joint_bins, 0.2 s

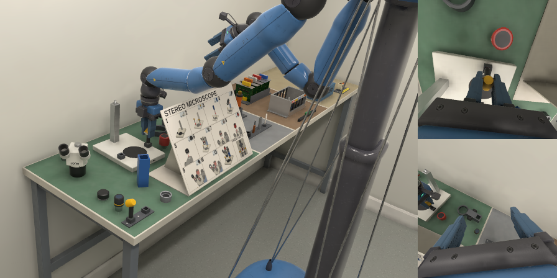R joints -10 5 125 0 -80 150, 578 -125 370, 75 14 -64, 47 -80 38, 94. L joints -5 35 41 0 -77 93, 616 169 86, -1 0 -100, -100 4 1, 23. Torso joints 831. Base. Camera -400 1294 857, 49 -74 -46, -80 -59 11

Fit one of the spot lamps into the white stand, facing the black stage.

128 128 128 128 128 128 255 128 128 128 128 128 128 91 128 128 128 128
